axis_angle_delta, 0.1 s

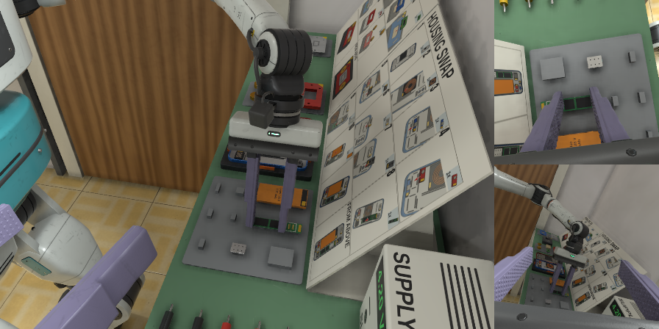R 402 -205 303, 24 97 -7, 93 -21 29, 128. L 510 72 27, 0 -33 -94, -100 0 0, 40. Camera 564 -354 533, -15 73 -67, 98 20 0

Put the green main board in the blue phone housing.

left position: 0.0 0.1 0.3; gripper: 3.7
